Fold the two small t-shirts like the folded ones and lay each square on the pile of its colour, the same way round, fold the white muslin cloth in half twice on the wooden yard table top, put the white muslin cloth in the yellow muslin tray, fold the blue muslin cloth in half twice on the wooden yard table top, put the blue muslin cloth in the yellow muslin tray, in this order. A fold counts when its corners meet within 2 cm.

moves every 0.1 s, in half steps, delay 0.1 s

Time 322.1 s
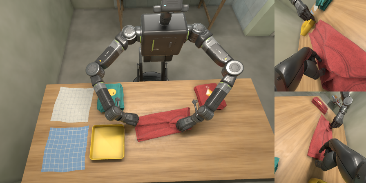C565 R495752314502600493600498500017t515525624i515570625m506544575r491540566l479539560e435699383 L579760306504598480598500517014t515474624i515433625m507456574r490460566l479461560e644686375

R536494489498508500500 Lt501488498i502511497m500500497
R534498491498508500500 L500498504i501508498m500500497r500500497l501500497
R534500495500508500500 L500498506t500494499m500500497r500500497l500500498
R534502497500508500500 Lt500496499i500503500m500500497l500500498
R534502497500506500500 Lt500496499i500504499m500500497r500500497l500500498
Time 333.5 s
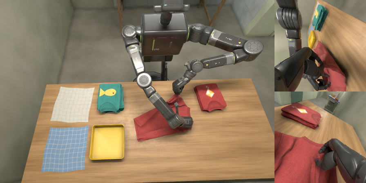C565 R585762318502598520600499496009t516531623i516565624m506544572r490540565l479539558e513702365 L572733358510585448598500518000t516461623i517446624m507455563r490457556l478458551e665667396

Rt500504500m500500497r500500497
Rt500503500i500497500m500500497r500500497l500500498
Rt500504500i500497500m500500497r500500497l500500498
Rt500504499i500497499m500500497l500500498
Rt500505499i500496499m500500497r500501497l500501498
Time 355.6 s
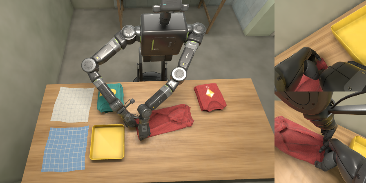C565 R501763316540590514537497407020t515522624i515571626m506543574r490540566l479539559e427698391 L506763293488599497488501599020t515477624i515429625m506456574r490460566l479461559e567699372

Ri499500499 L502500502
Li499500501
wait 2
Rt500503500i500497501 Li500502500
Rt500505499i500498500 Lt501494499i501507498m500500499r500500499
Rt500510498i501492499m500500497r500500498l500501498 Lt501489498i501512497m500500497r500500497l500500497
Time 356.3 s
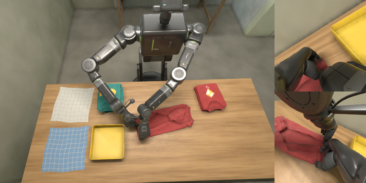C565 R501763316540590514538497407020t515523624i515571625m506543574r490540566l479539559e427698391 L506763293488599497488501599020t514477624i515429626m506456574r490460566l479461559e566699373

Rt501514497i502487497r500500497l501500497 Lt501487498i502514497l501500497
Rm500500497r500500497l501500497 Lt501491498m500500497r500500497
Rt501508498i501492498m500500497r500500497l501500497 Lt501494499i501506499m500500497r500500497l501499498
Rt500505499i500495499m500500497r500500497 Lt500495499i500505499m500500497l501500498
Rm500500497r500500497l500500498 Lt500495499m500500497r500500497l500500498
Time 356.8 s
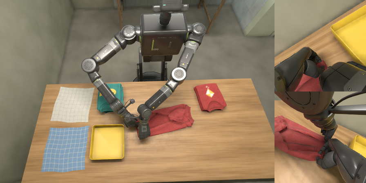C565 R501763316540590514538498407000t516537622i517560623m506543570r490540563l479539556e427698391 L506763293488599497488501599000t516464622i517443623m507456570r490460562l479461556e566699373

Rt500504499i500496499m500500497r500500497l500500498 Lt500495499i500505499m500500497l500500498
Rt500505499i501495499m500500497l500500498 Lt500495499i501505499m500500497r500499497l500500498
Rt500506499m500500497r500501497l500501498 Lt500494499i501506499m500500497l500499498
Li501507498m500500497r500499498
Ri500494499m500501498l500501499 Lt500493498m500499498r500499498l500499499
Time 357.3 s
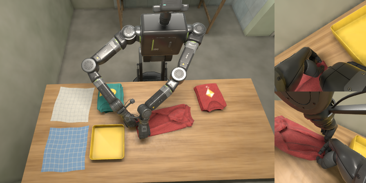C565 R501763316540590514537498407000t516538622i517558623m506543565r490540558l479540553e427698391 L506763293488599497488501599000t516463622i517445624m507456565r490459558l479460553e566699373

Rt500506498r499501499l500501499 Lt500492498i501508498l500499499
Rt500507498i501493498m500501499 Lr500499499
Rt500508498i501493498m500501499r500501499l500501499 Li501508497r499499499l500499499
Rr500502499 Lt501491497i502509497
Lt501490497
Rt500508497i501492497 Lr500499500
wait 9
R504488504500500502500 L506490504
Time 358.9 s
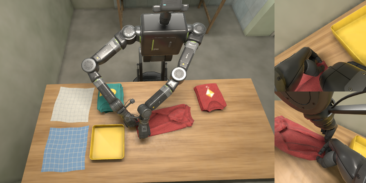C565 R501763316540590514537498407000t516539623i516557624m507545562r490543556l478542551e427698391 L506763293488599497488501599000t516463623i517446624m507455563r490457556l478458551e566699373

R508476504500500504500 L508478506500500502500
R512462504500500506500i501492498 L514462505500500506500t500490497e543492480
R516452505500500508500 L516452505502500508500
R514458505500500508500 L516456505502500506500i501510497
R512468504t501509497 L510468506500500504500
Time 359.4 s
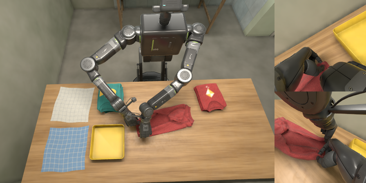C565 R503756317537592514537499407000t515539623i516557624m507545562r490543556l478542551e426694390 L508756294485599498488500599000t516462623i517446625m507455563r490457556l478458551e575697369

R506482504500500502500 L506484504500500502500t500490497i501510496
R502492502 Lt500489497i501511496
hold
Lt501488496
hold
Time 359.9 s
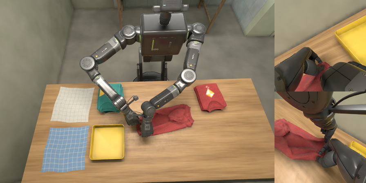C565 R504753317535593514537500407000t515539623i516557624m507545562r490543556l478542551e427692390 L509753294483599498488500599000t516462624i516446625m507455563r490457556l478458551e578695367

Li502512496
R504496502 Lt501488496
hold
Lt501487496i502512495
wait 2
R510486504500500502500 L510484504500500502500
R518472507498500506500 L518472507500500504500
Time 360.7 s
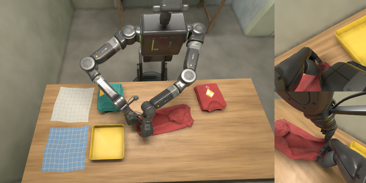C565 R504752317535593514537500407000t515539623i516557624m507545562r490543556l478542551e427692390 L509753294483599498488500599000t516462624i516446625m507455563r490457556l478458551e579695367

R524464507498500508500 L524466507500500506500
R524466507498500508500 L522468509500500506500
R526466509496500508500 L524466507500500506500
R526466509496500508500 L526466507500500508500
R530466509496500508500e515480483 L530466509500500508500
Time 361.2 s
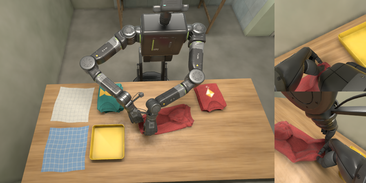C565 R510744318528595511537500407000t515539623i516557624m507545562r490543556l478542551e428689387 L515744295478598498488500599000t516462624i516446625m507455563r490457556l478458551e589693365

R534466511496500510500e517478481 L534466511498500508500
R537464513496500512500e521478477 L538466511498500508500
R543464516496500512500 L542466512500500510500
R547464516495500514500 L548464512500500512500
R553464516495498514500 L553462514500500512500e570490505
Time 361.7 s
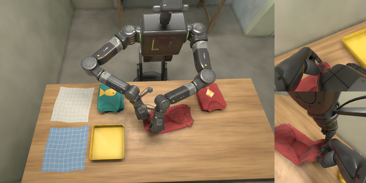C565 R519735321519598508537500407000t515539623i516557624m507545562r490543556l478542551e433684382 L524736298470595496488500599000t516462624i516446625m507455563r490457556l478458551e603691363

R559466518493500516500 L559466516499500514500e576492509
R565470523493500516500 L563470519499502514500
R569478523493500518500 L567480519499502514500
R571484523493500518500e574474457 L571486519497500514500
R573490525493500518500e580474459 L575490521497500516500
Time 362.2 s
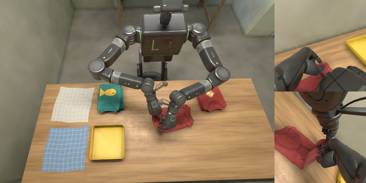C565 R535729325504600502537500407000t515539623i516557624m507545562r490543556l478542551e446678372 L539729302458591495488500599000t516462624i516446625m507455563r490457556l478458551e624690367

R577490525491500518500e588478461 L575490521499500516500
R577494525491500518500e593482466 L575494521499500516500
R575496523493500516500e595484472 L575498521497500514500
R571506523493500516500e595492478 L573508521497500514500
R569518521493500516500e591496484 L569518519499502514500
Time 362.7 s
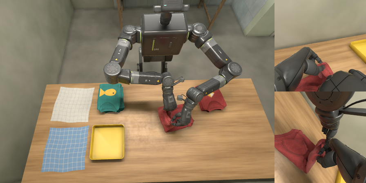C565 R554728331489599496537500407000t515539623i516557624m507545562r490543556l478542551e468672362 L559727306446584493488500599000t516462624i516446625m507455563r490457556l478458551e646693377

R565526519493500514500 L565526519499502514500
R559530516496500512500 L559530518497500514500
R553534518496500510500 L553532516498500512500
R549534516496500508500 L547534514500500512500
R543534514496498508500e558530502 L541534514500500510500
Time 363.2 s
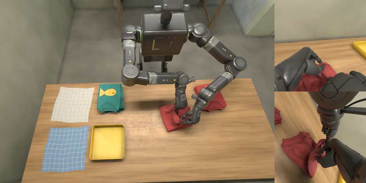C565 R570735335477597491537500407000t515539623i516557624m507545562r490543556l478542551e491674359 L575735310436577492488500599000t516462624i516446625m507455563r490457556l478458551e660698391

R538536511496498508500e554544504 L538536511500500508500e525506533
R532536511496500508500e546554508 L532536509500500508500
R530534511496500506500e542556510 L530534509500500508500
R526534511498500504500e534552509 L528534509498500506500
R524532509498500504500e530554511 L524532509
